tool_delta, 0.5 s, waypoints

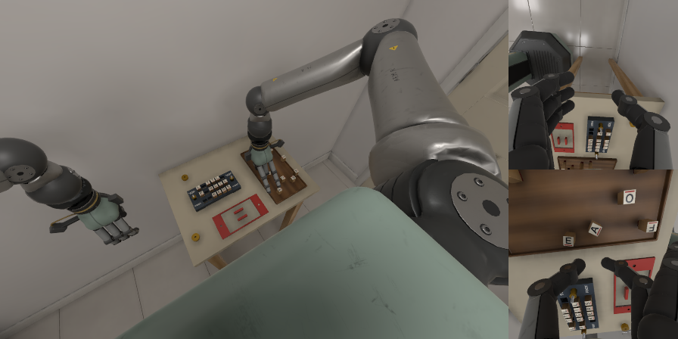R 23 621 415, 3 100 -4, 50 -5 -86, 21, tips 0 -20 145, 23 99 133, 0 19 146, -23 101 130. L -387 552 179, 0 100 0, -52 0 86, 52, tips 0 35 145, 23 -34 147, 0 -34 147, -23 -34 147. Base. Head -31 56. Camera 1501, 0 83 56, 100 0 0

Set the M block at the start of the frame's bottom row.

R639554508500500502499t500500500i500503497m500500500r500501499 L499500500500500500499t500499500i500500500m500500500r500500500 B500500500
